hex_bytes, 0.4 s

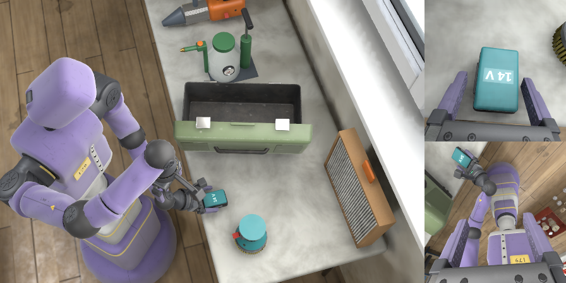R -136 1094 415, 0 100 0, -50 0 -86, 68. L -47 1509 522, 78 59 21, 25 1 -97, 68. Camera 1540, -3 90 44, 100 3 0

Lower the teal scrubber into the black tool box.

8008008008008008000007A67F78AE800800800000
